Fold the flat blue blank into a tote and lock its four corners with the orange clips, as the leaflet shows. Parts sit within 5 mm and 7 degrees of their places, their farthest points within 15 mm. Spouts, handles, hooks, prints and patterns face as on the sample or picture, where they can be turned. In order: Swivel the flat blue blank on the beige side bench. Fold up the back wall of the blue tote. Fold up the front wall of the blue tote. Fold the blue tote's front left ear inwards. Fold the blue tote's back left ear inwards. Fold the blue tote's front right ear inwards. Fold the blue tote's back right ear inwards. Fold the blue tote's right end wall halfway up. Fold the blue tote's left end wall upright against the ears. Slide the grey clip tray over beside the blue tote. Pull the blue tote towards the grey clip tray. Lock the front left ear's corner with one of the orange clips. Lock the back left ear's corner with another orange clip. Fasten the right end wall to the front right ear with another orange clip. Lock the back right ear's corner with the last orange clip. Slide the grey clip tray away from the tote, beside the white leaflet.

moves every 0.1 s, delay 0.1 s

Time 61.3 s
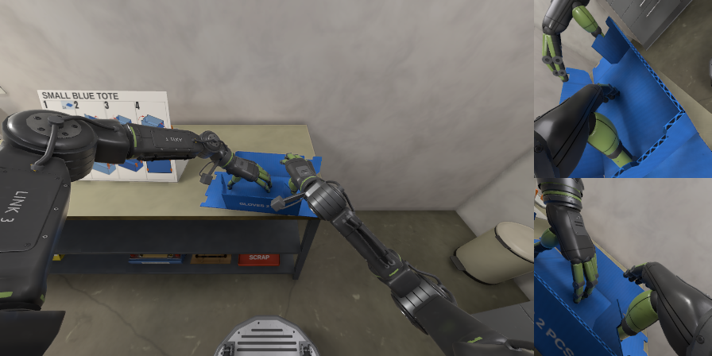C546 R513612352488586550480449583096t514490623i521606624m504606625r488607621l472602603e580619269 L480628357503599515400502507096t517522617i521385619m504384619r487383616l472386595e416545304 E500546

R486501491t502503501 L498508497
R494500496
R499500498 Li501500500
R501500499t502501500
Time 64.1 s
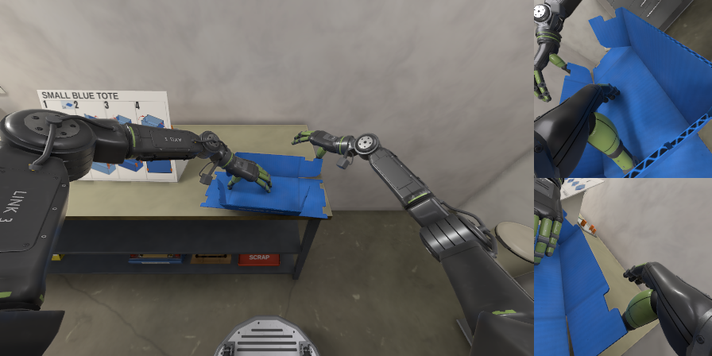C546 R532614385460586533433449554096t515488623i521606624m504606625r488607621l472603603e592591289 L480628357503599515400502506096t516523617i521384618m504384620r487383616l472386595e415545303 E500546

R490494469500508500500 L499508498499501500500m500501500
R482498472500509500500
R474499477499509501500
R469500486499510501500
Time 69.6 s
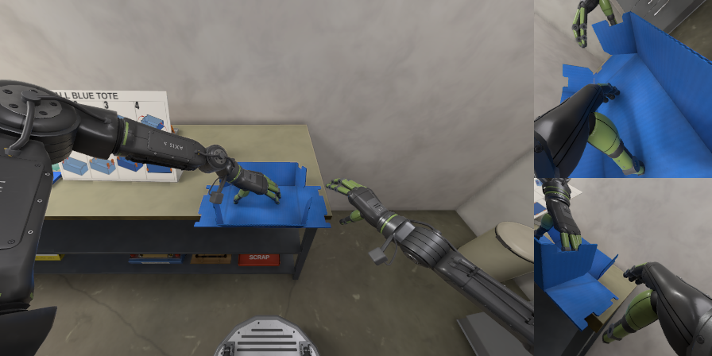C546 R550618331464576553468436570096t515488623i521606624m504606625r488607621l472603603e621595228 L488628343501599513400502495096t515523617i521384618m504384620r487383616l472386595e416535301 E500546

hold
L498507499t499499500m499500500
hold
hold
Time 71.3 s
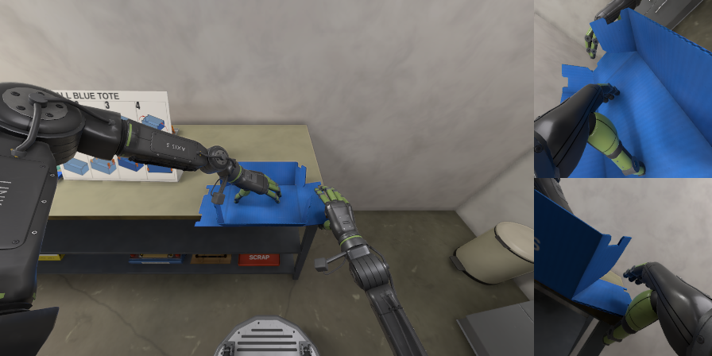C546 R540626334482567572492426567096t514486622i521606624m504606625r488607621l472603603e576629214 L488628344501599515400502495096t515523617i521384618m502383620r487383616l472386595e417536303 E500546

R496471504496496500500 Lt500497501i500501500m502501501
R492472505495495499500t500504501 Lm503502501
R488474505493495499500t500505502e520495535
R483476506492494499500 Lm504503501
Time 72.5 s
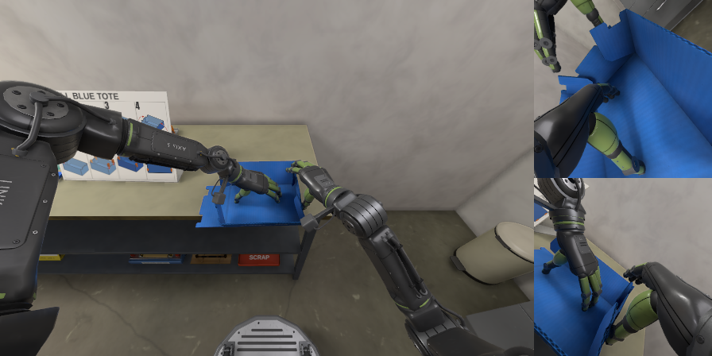C546 R519607338473585546470447579096t510487622i521606624m504606625r488607621l472603603e583624254 L488629344501599515400501494096t516522617i521384618m505382619r487383616l472386595e418535303 E500546

R518503498503500502500t508503502 Lt498497501
R525507498504500502500t507502501
R526511499503500502500t505501501 Lm502505502
R524514500502499502500
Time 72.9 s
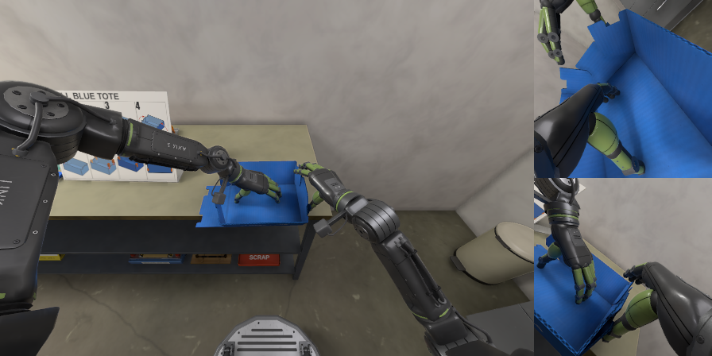C546 R526609337471582549471443577096t517489623i521606624m504606625r488607621l472603603e590623248 L488629344501599515400502494096t515522617i521384618m505383619r487383616l472386595e418535303 E500546

R522515501502498501500t501500500 Lm501505502
R523508502501496497500 L497504497
R527497503500492491500t498499499 L497497497i500500501m501505503
R521492503500493491500t497499499 L498494498t499498501i499500500
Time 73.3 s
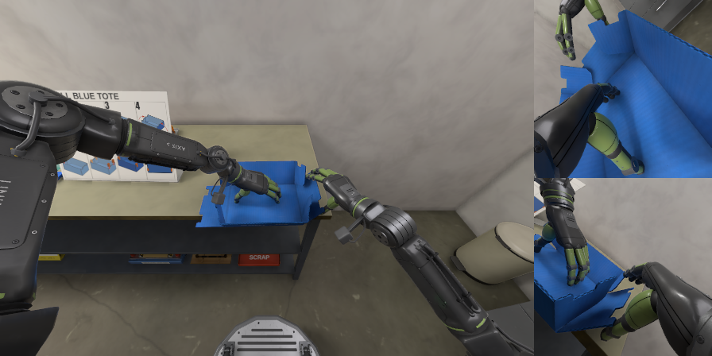C546 R537613338470582549465443574096t519489624i521606624m504606625r488607621l472603603e601617240 L488628344501599514400501495096t514521617i522384618m505384619r487383616l472386595e417535302 E500546

R509495501 Lt500500501m500503502
R501498498500499499500t498499500 Lt501502500m498498499
L499498498m498496498
hold
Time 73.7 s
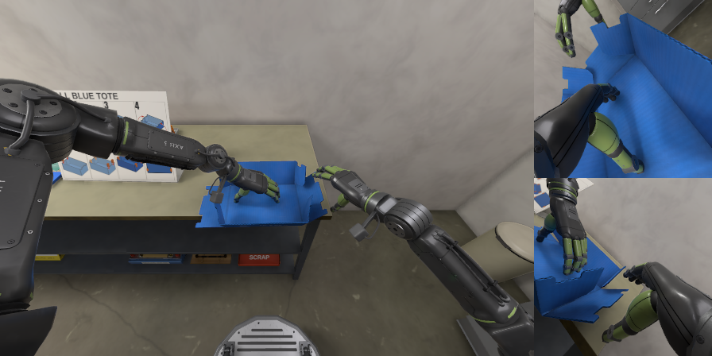C546 R541612338472584547458445572096t516488623i521606624m504606625r488607621l472603603e610608242 L488627343501599514400502495096t514521618i521384618m505387621r487383616l472386595e417534301 E500546

Lt501501499
hold
hold
hold
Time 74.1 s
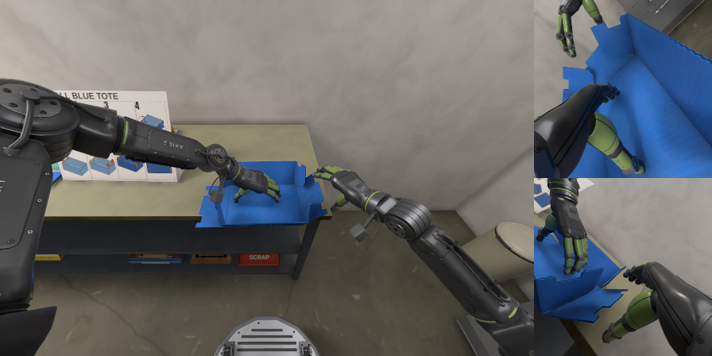C546 R541612338472584547458445572096t515488623i521606624m504606625r488607621l472603603e610608242 L488627343501599514400502496096t516522617i521384618m504384620r487383616l472386595e416534301 E500546

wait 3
R499499498 L499499499
hold
hold
R499497500499500499500t500499500i500501500m500502500r500502499l500503498 L497497499500499499500i500501501m500501501r500502501l500501501
R494486503496495496500t500489494i500510494m500510494r500508495l501507495 L489489500500496493500t500490506i500511507m500512506r500512506l500511508
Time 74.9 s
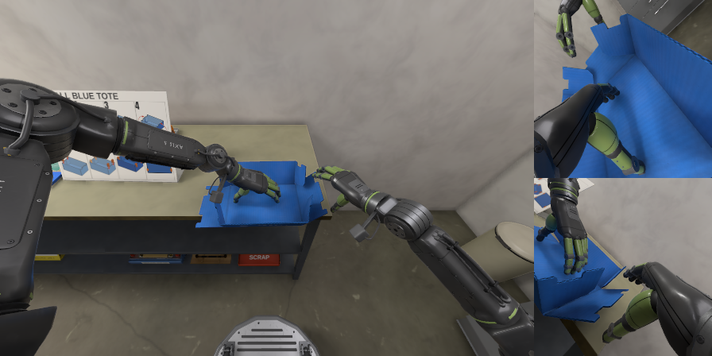C546 R541612337472584547458445572096t515488623i521606624m504606625r488607621l472603603e610608242 L488627343501599514400502496096t516522617i521384618m504384620r487383616l472386595e416534301 E500546

R488475507493490492500t500488494i500510494r500508495 L480480502499494487500t500489506r500512505
R485470509492488490500t500491495r500508496l500506496 L474477503499493484500i500513506m500512504r500512504l500509506
R484470509492488490500r500504498 L474477502499492484500t500493502i500505502m500504501r500503501l500504503
R482473507492488490500l499504498 L476477501498492484500m500503500r500503500
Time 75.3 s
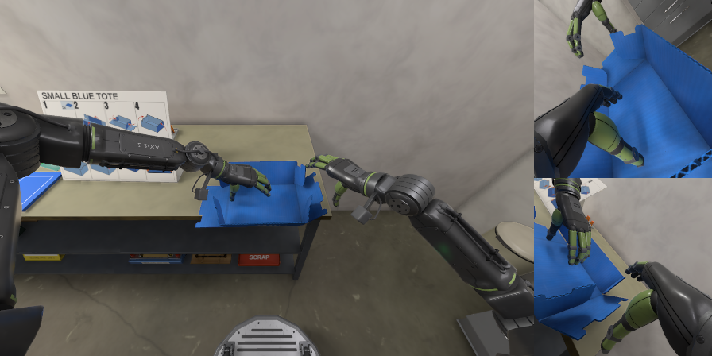C546 R537604340476590537444457571096t515477618i521615619m504616620r488615617l474607600e612600257 L481620344516598514402518488096t515513623i521395624m504395625r487395621l472397603e401539295 E500546

R479477505492488490500l499504497 L477477501499493484500i500501500r500501500
R472483502494488489500t500501499l499504497 L477477502499493484500
R465491500495487488500t500501500 L477478502499492484500t500498501i500502501l500499499
R459498498495487488500 L477483500500490487500t500499501i500501500
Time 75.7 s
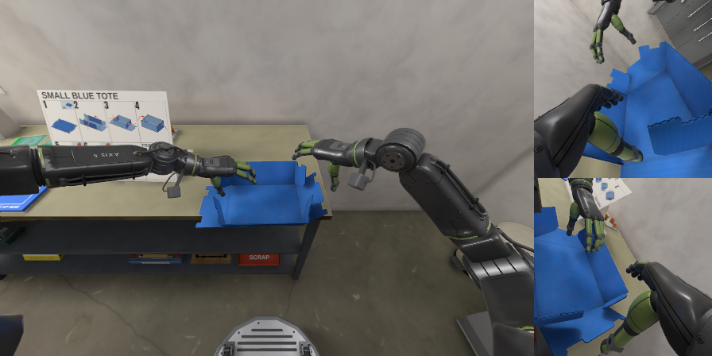C546 R528595342486596522426475563096t515477617i521616618m504616619r488617616l472612597e605592277 L472610344537592516411540477095t515509624i521398625m504398625r487398621l472400605e386548283 E500546

R456503497496488488500 L478488498501488490500
R459507496497489489500 L480493497501485493500
R464512496497490490500 L481497496502483496500
R476523497498493494500 L482499495502483497500
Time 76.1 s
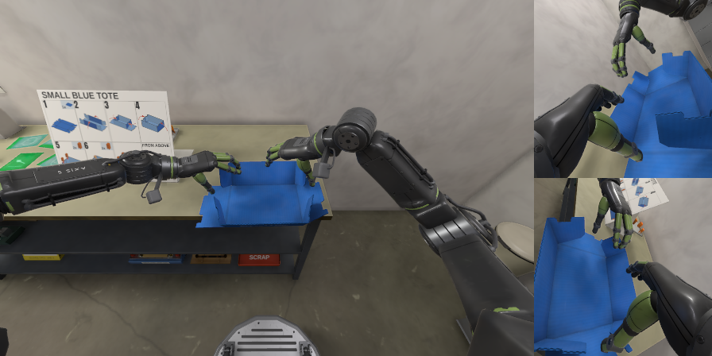C546 R511597341501599515413494549096t515478618i521616618m504616619r488617616l472614596e590588292 L463605344548584524425554462092t515508624i520403627m504398625r487398621l473402606e376554271 E500546

R488533499 L482499495502483497500
R496540499 L483500495502483497500
R499542499 L483501494502483497500
R499542499 L482504491502483497500
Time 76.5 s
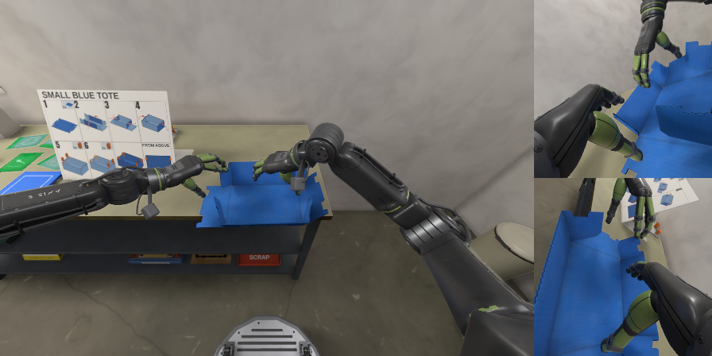C546 R504610340506599513410500543096t515478618i521616618m504616619r488617616l472614596e584593293 L454605343543581539439558446092t515508624i520404627m504398625r487398621l473402606e371558259 E500546

R498539499 L482506488502483498500
R499529500 L482512482501485497500e494513472
R500519500 L484517477500488495500e494506473
R501514499 L485521471500489494500
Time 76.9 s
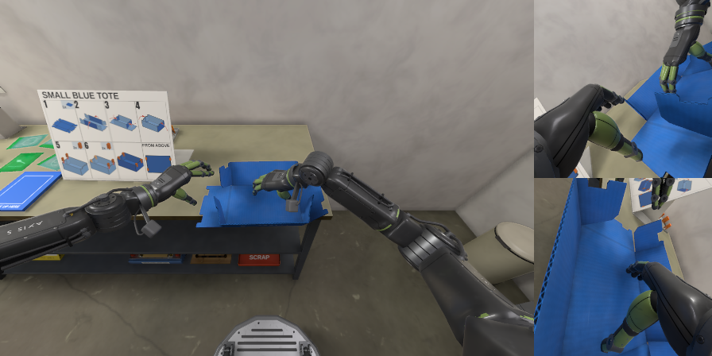C546 R503627340505599513410499543096t515478618i521616618m504616619r488617616l472614596e585600288 L446608338535579550456562434092t515508624i520404627m504398625r487398621l473402606e367565247 E500546

R501512499 L486524468499489494500
R501507499 L492516477499493496500
R502507499 L498506491
hold
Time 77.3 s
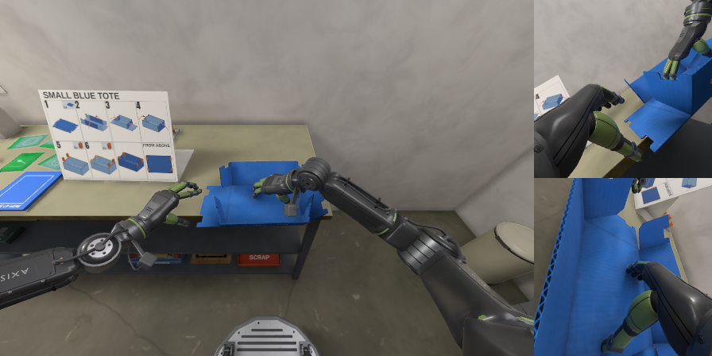C546 R503630341506599513410499543096t514477617i521616618m504616619r488617616l472614596e584602288 L440617328534576555472564429092t515508624i520404627m504398625r487398621l473402606e366565239 E500546

hold
hold
Rt501501500
Rm501500501 L502499501
L502499502
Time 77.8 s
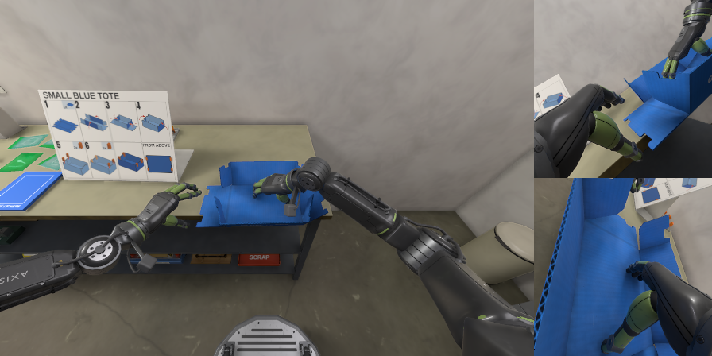C546 R503630341506599513410499543096t514477617i521616618m504616619r488617616l472614596e584602287 L440617327534576555472564429092t515508624i520404627m504398625r487398621l473402606e366564238 E500546

hold
Rt502501501i500499501 L501500501
hold
hold
R502508499 L501512500504494499500
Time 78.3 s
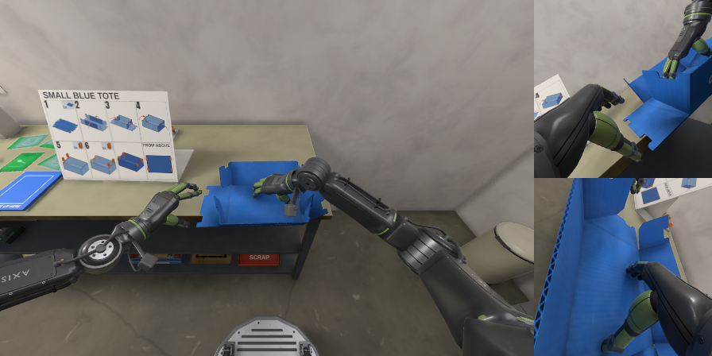C546 R503630341505599514410499543096t515477617i521616618m504616619r488617616l472614596e584602287 L440617328534576555472564429092t515508624i520404627m504398625r487398621l473402606e366565239 E500546

R502509499m500501501 L502524499508488498500
Ri500500499 L506527500509486497500
Rt502503501 L510522504507487498500
Ri500501499 L516516508504488499500
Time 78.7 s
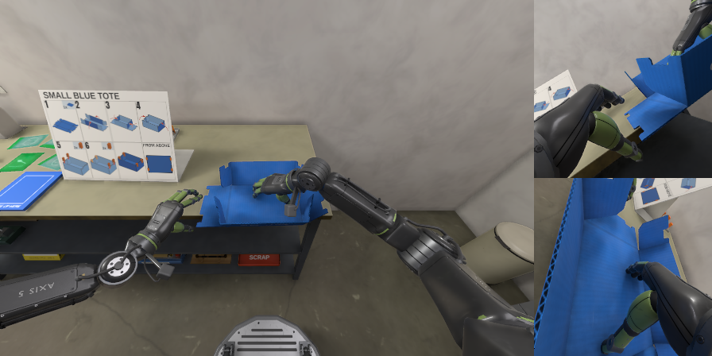C546 R503630341505599514410499543096t514477617i521615619m504616620r488617616l472614596e584602287 L440625328527570566483571432092t515508624i520404627m504398625r487398621l473402606e368574242 E500546

L520510510502490500500
L518500509501492500500
L512490506500495500500
Rt502503501m501501500 L507480503t500499500
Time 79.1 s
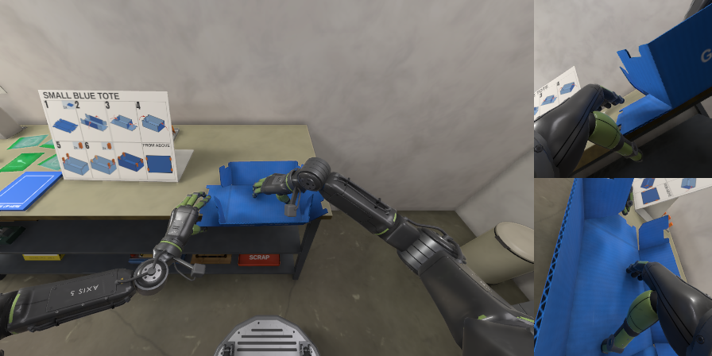C546 R503630341505599514410499543096t515477617i521616618m504616620r488617616l472614596e584602287 L447629332517566573494574433092t515508624i520404627m504398625r487398621l473402606e374588248 E500546

L504474502498501501500
R502510499 L503471503497503501500
L505471504496504500500
Rt503502501m501499500 L509474505494504501500t500497501
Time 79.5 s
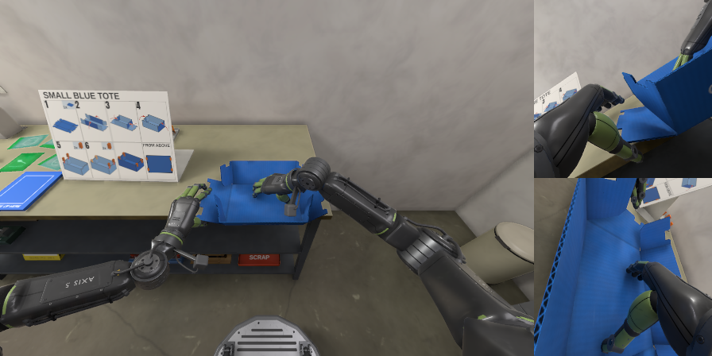C546 R503630341506599514410499544096t514478617i521616618m503618619r488617616l472614596e584602288 L449620333517568571493573432094t515510624i520404627m504398625r487398621l473402606e373585249 E500546

Ri500499501m501498501 L514475505493505501500t500495501
Rm501497501 L519478506492506501500e501488517
Rm502497501 L521482506491507502500t501493502
Rt504503501m502496501 L524486507491509502500t501492502
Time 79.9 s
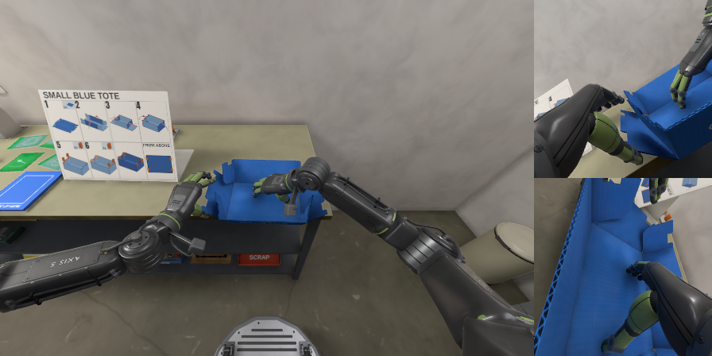C546 R503630341506599514410499544096t514477617i521616618m503619619r488617616l472614596e584602288 L454610334521575562488565425096t514511623i520404627m504398625r487398621l473402606e372579254 E500546

L526490506492509502500t502492502
Rt504503502 L527493505493507502500t502492502
Rt505503502m502495502 L527497504495506502500t502493502
Ri501499501 L518499502497503501500
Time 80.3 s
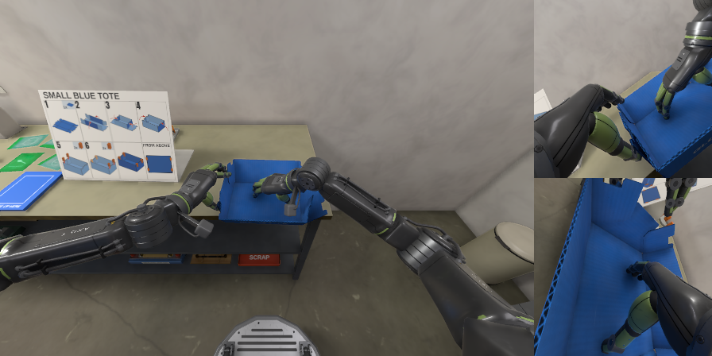C546 R503630341506599514410499544096t514477617i521616618m504618619r488617616l472614596e584602287 L465606336525583550476555420091t513507624i520404627m504398625r487398621l473402606e376577264 E500546

L505499501t505495502
Rt504505502i501500500m502496502 L490501499502500499500
L479504499504500498500t506496501
Rt504505502 L475509498504500498500t505498501
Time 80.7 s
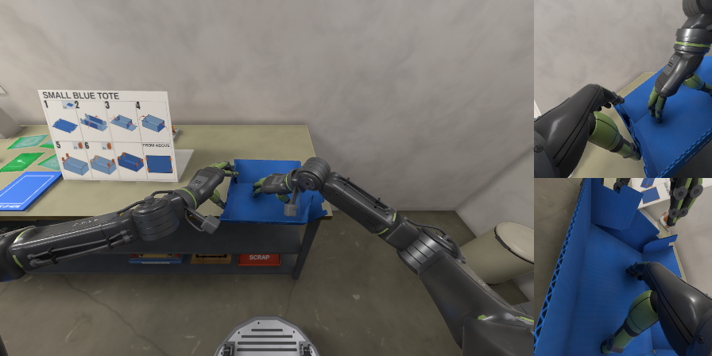C546 R503630341505599514410499543096t515476617i521615619m504617619r488617616l472614596e584602287 L467606336526584548473554420089t514505625i520404627m504398625r487398621l473402606e376577265 E500546

Rt504505502m501495502 L475513499503501498500t503500500
L477515500502502499500t502502500
Rm501494502 L478514500501503501500t500502499
Rt505505502 L476505501500506506500t499503499
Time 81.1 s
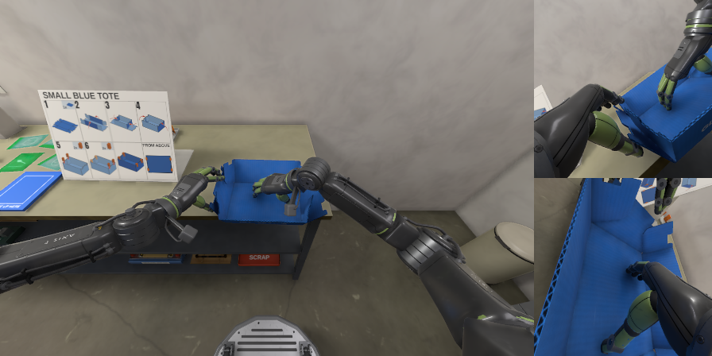C546 R503630341506599514410499543096t515477617i521616618m504618619r488617616l472614596e584602287 L456611336529581551473558423088t518503626i520404627m504398625r487398621l473402606e371575254 E500546

Ri501499500 L475495502499508510500t498503499
Rt505506502m501493502 L484492502500506507500t497502499
hold
hold
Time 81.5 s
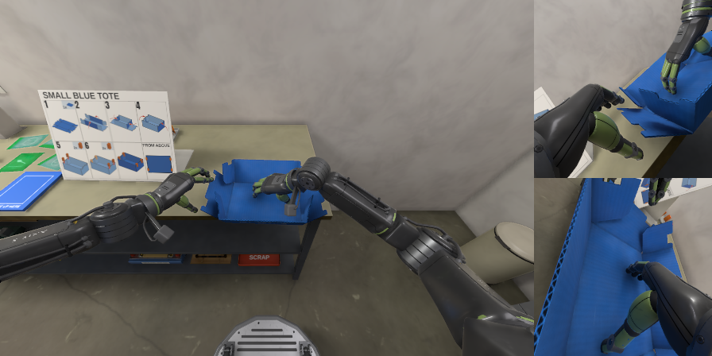C546 R503630341506599514410499543096t515477617i522616618m504618619r488617616l472614596e584602287 L446611336526584548461555426091t516507625i520404627m504398625r487398621l473402606e368567248 E500546

Rm501493502
L501499501500501500500t500502500i501493498m500498500r500498500l499496498
Ri499500500m501493502 L501497506500507500500t500502500
L500495510501514499500
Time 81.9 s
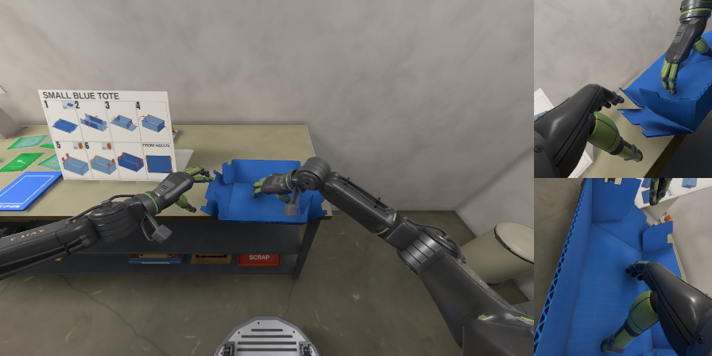C546 R503630341506599514410499543096t515478617i522616618m504617619r488617616l472614596e584602287 L446611337527584548459555427094t515509624i521401626m504397625r487397622l472401605e368567248 E500546

L500494512502517498500
L500494512503516498500l500498499
Rt504505502 L501493513503515498500e504480519
L501493513502517498500e506484521
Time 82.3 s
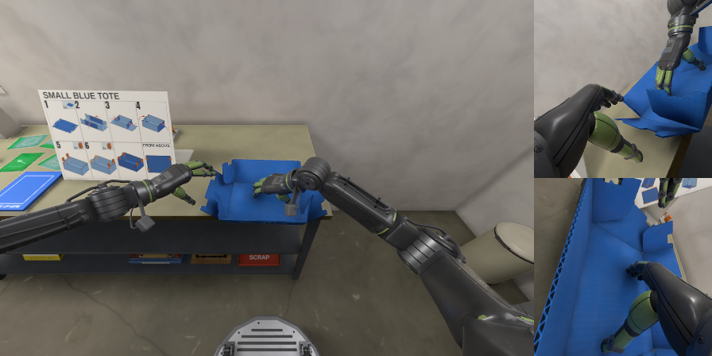C546 R503630341506599514410499543096t515478617i521616618m504616619r488617616l472614596e584602287 L446608342540581543445559441096t515509624i521399626m504396625r487396622l472399604e368562252 E500546

L501495513501518498500e509489525
L502496514501518498500
Rm501494503 L504495515501518497500
L505495515501519497500
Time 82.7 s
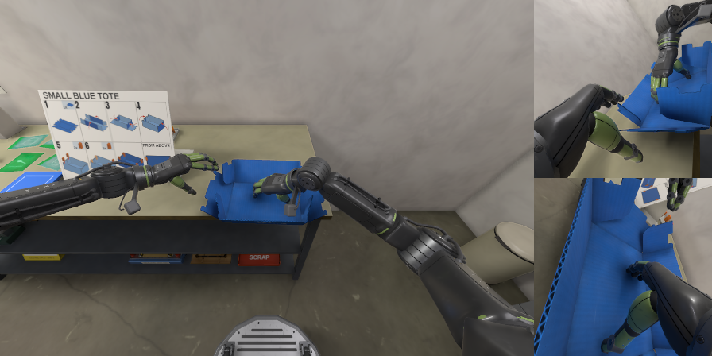C546 R503630341506599514410499543096t515478617i521616618m504616619r488617616l472614596e584602287 L447606347553578533433562459096t515509624i521399626m504396625r487396622l472398603e371556262 E500546

L505495515501519497500
L506495515500518497500
L506496516500518497500
Rm500495502 L507496517501518497500
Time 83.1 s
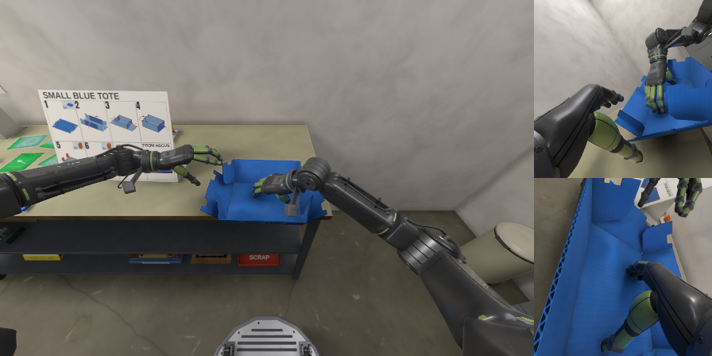C546 R503630341505599514410499543096t515478617i521616618m505616620r488617616l472614596e584602287 L449604353563575517428566479096t515509624i521399626m504396625r487396622l472398603e379557276 E500546

L507497516501518497500
L507498515500518497500
L508503511500514498500
L511511505
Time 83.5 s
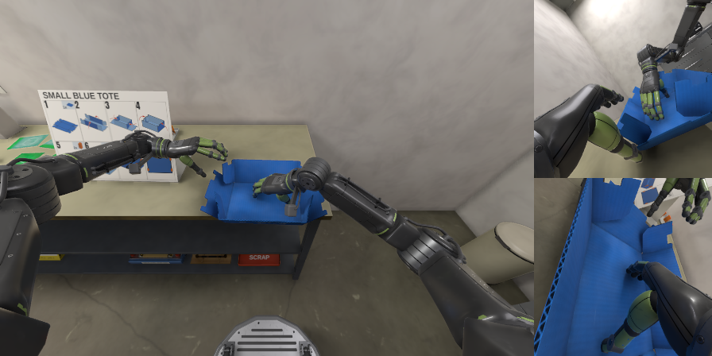C546 R503630341505599514410499543096t515478617i521616618m504616620r488617616l472614596e584602287 L452603360569572500428569500096t515509624i521399626m504396625r487396622l472398603e395562292 E500546

L513516501
L514517499500500500500
L512512499
hold
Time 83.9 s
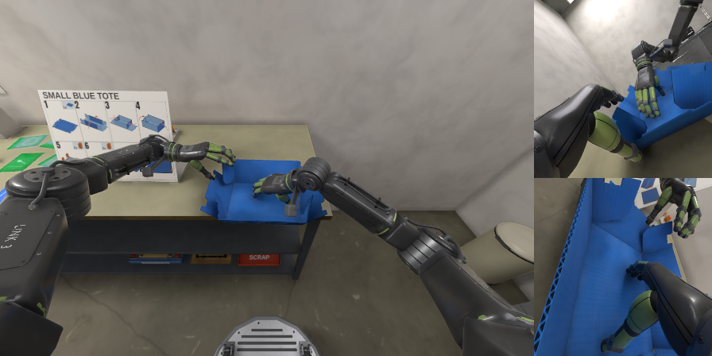C546 R503630341505599514410499543096t515478617i521616618m504616620r488617616l472614596e584602287 L458610360569572497428569502096t515509624i521399626m504396625r487396622l472398603e403567297 E500546

Rm499496501 L502500500
hold
hold
Rt504505503 L501499500500500501500t500494501i500502500m500505500r500505500l500504502
Rm500496502 L502499499501500503500i500502500
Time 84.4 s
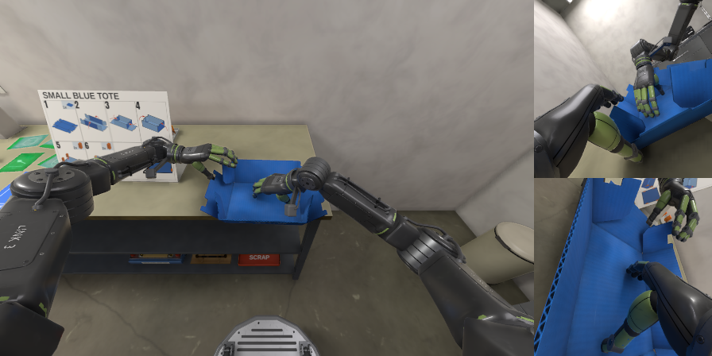C546 R503630341506599514410499543096t515478617i521616618m504616619r488617616l472614596e584602287 L459611360569572498428569502096t515509624i521399626m504396625r487396622l472398603e404568297 E500546

L503498499501500504500t500495500i500501499m500505500r500505500
L503498499500500503500t500497499m500505500r500505500
Rm500498502 L503499499500500503500t500497499i500496498m500505500r500505500l500497499
L503499500500500504500t500496500i500492498m500505500r500505500l500493496
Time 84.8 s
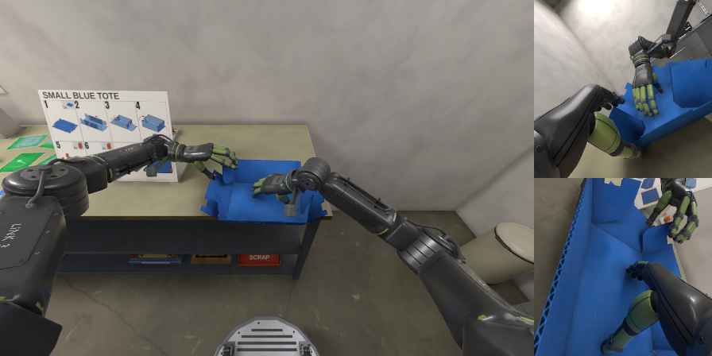C546 R502630341505599514410499543096t515477617i521616618m504615620r488617616l472614596e584602287 L460610360566575498425566502083t515502624i521405627m504403625r488403621l472401605e403566297 E500546

Rm500499501 L503498500500500504500t500494500i500491497m500505500r500505500l500494497
Rt505507502 L504499499500500503500t500493500m500505500r500505500
Rm500500501 L504499499500500504500t500499500i500496499m500505500r500505500
L504499499501500506500m500505500r500505500
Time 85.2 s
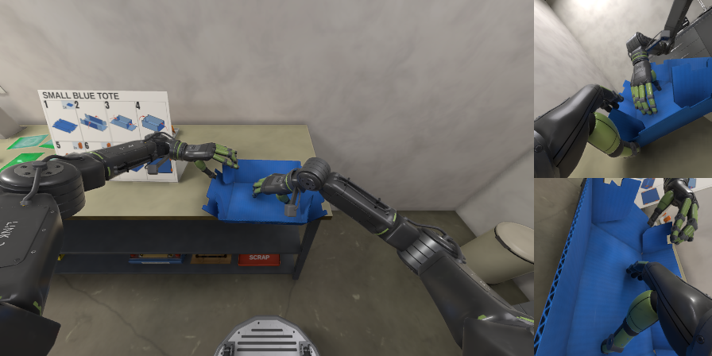C546 R503630341505599514410499543096t515477617i521616618m504615620r488617616l472614596e584602287 L461611360562579498421562502077t515496624i521400626m504410625r488410621l472395602e402563297 E500546

Rt505507503 L504499500501500507500m500505500r500505500
Rm500499501 L504500500500500507500m500505500r500505500e502488502
L505499500500500507500m500505500r500505500e502486501
L505499499501500507500m500505500r500505500
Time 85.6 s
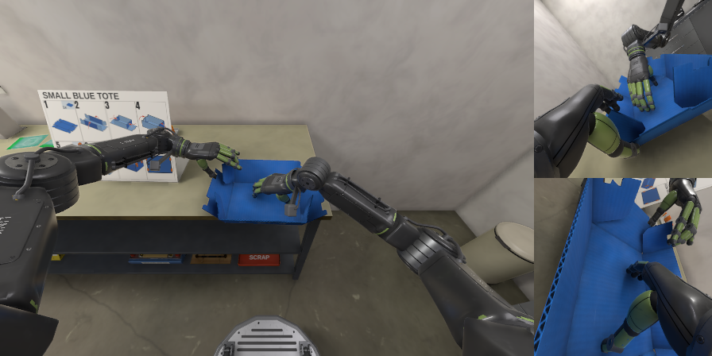C546 R503630341505599514410499543096t515478617i521616618m504616620r488617616l472614596e584602287 L462611360553585498415553502078t515499624i521397625m504416625r488416621l472395602e402559297 E500546

L504499499501500507500m500505500r500505500
L504499499500500507500m500505500r500505500
L505499499500500507500m500505500r500505500
L504500500500500507500m500505500r500505500
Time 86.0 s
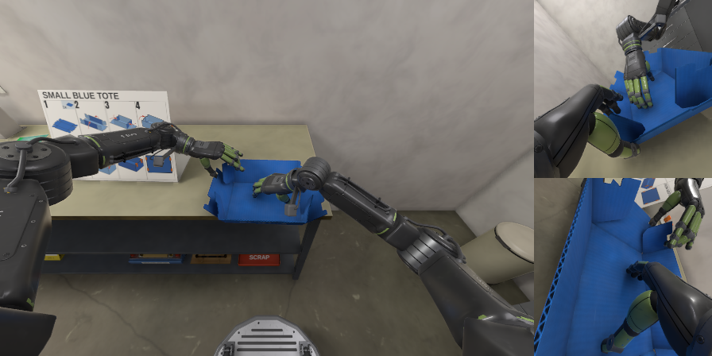C546 R503630341505599514410499543096t515477617i521616618m504616620r488617616l472614596e584602287 L463611360544590499410544503075t515499624i521397625m504422625r488422621l472395602e403554298 E500546

L504499500501500507500m500505500r500505500
Rm500500501 L504499499501500507500m500505500r500505500
Rm500501500 L504499499500500506500m500505500r500505500
L504500500500500505500m500505500r500505500
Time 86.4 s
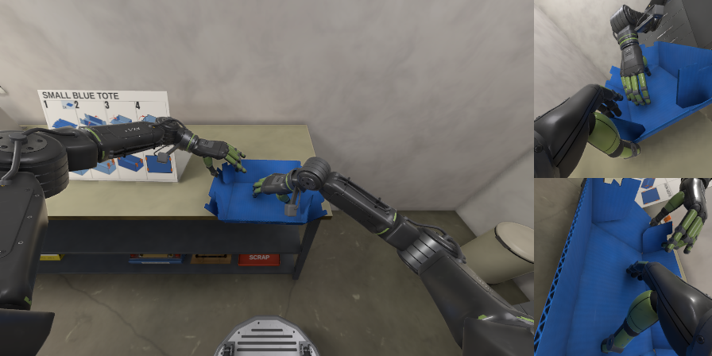C546 R503630341505599514410499543096t515478617i521616618m504616620r488617616l472614596e584602287 L464611360535594499406535503072t515499624i521397625m504428625r488428621l472395602e404550298 E500546

L503500500500500505500m500505500r500505500
L503500499500500505500m500505500r500505500
L503500499501500504500m500505500r500505500
L503500499501500504500m500505500r500505500
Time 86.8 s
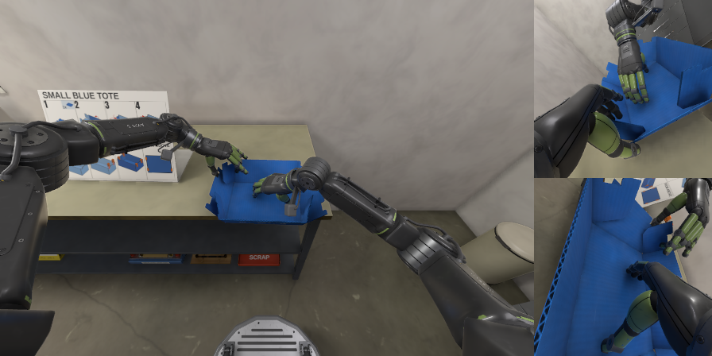C546 R503630341506599514410499543096t515478617i521616618m504616619r488617616l472614596e584601287 L465612360528596499404528503069t515499624i521397625m504434625r488434622l472395602e406547299 E500546

Rm499501500 L503499500500500504500m500505500r500505500
L503499500500500504500m500505500r500505500
L503500500500500504500m500505500r500505500
L503500499500500504500m500505500r500505500
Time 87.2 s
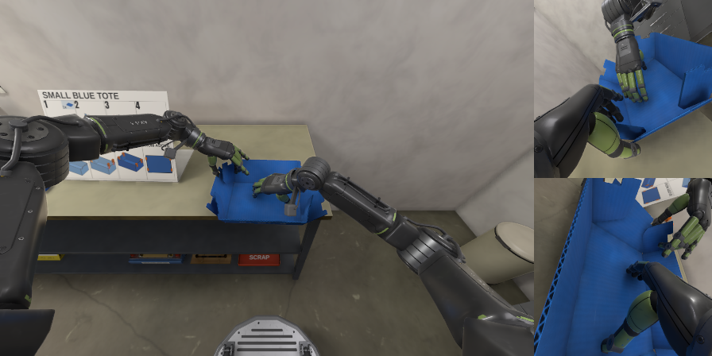C546 R503630341506599514410500543096t515477617i521616618m504617619r488617616l472614596e584601287 L466612360522597499403522503066t515499624i521397625m504440625r488440622l472395602e407545300 E500546

R502509498m500500501 L504500499500500503500m500505500r500505500e502500501
L504499499500500503500m499505500r500505500e500502500
L502500499500500502500m499505500r500505500e501501501
Rm501499501 L501499500t500493500i500501500m500500499r499485501
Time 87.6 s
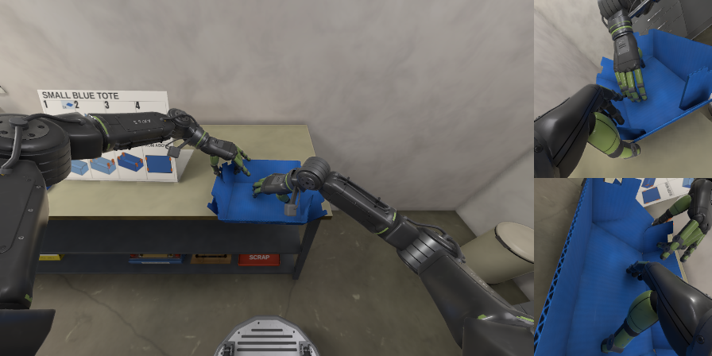C546 R503630341506599514410499543096t515477617i521616618m503617619r488617616l472614596e584601287 L467612360518598499402518502063t515500624i521397625m504446626r488446622l472395602e408545300 E500546

Lt500482500i500507502m501502498r500479500
Lt501470498i500513503m501504497l500501500
Rm501499501 Lt502466495i500515502m500507496l500501501
Ri501500501 Lm500505497
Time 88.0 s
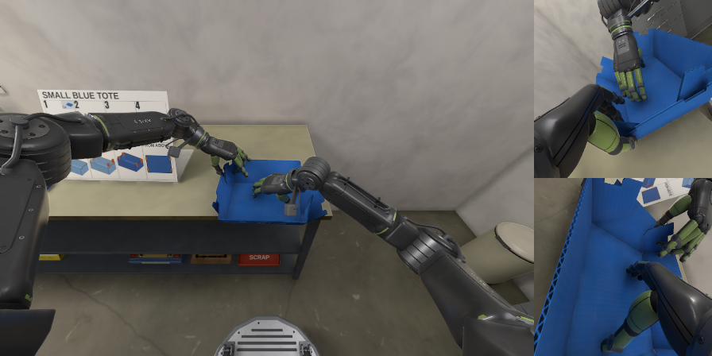C546 R503630341506599514410499543096t515477617i521616618m504617619r488617616l472614596e584601287 L467612360517598499402517503037t515481624i521408628m505450623r488427622l472396602e408544300 E500546

Rm501499502 Lt502478493i500513498m501511498r500508500l500499499
Rm501498502 Lt501486495i500509497m501512497r500509500l501500500
Rt504508503 Lt500494498i500502499m501506498r500503500l500499500
Lt500501500i500493501m502497499r500494500
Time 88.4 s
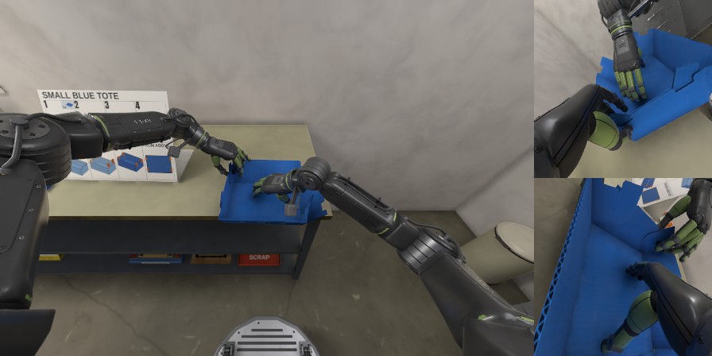C546 R503630341505599514410499543096t515477617i521616619m504617620r488617616l472614596e584601287 L467612360518598499402518503014t516468622i520426627m503453625r488433622l472395602e408544300 E500546

Lt500503500i500490502m500496498r500490500l500499499
Lt500504500i500497501m500494500r500491500l500497498
Ri500499499 Lm500497499l500499500
Rm500497500 Lt500502500i500503500m500497499r500497500l499502501
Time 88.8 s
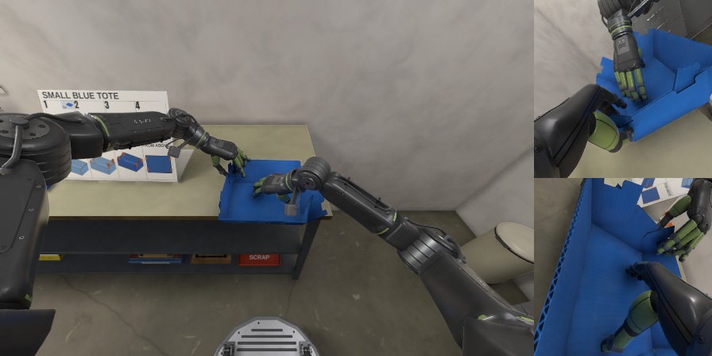C546 R503630341506599514410499543096t515478617i522616619m504617620r488617616l472614596e584601287 L467612360517598499402518503026t516473622i521417629m504448624r488423622l472396602e408544300 E500546

Lt500503501i500503500m500497500r500497500l500505503
Lt500503501i500505499m500497500l500506503
Li500508498l500507503
Ri499500500 Li500509498l500506503
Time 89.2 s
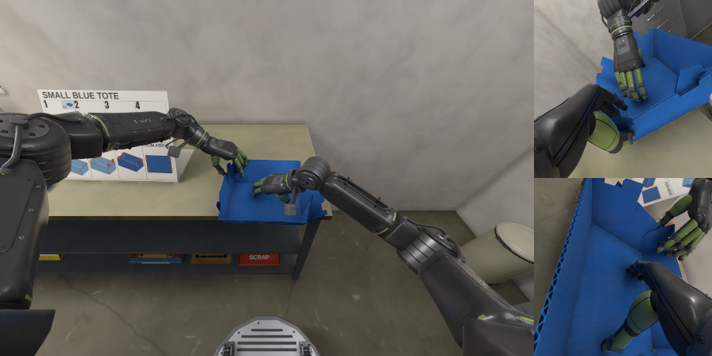C546 R503630341506599513410500543096t515478617i521615618m504618619r488617616l472614596e584601287 L467612360517598499402517503029t516478623i520423629m504444623r488420622l472401605e408544300 E500546

Rt501505503i500502500m500498501 Li500509498l500504502
Rt500508503i500499500 Li500508498l500507503
Rm500497501 Lt500498500i500509498l500508502
Rt501508503 Li500507498l501511502
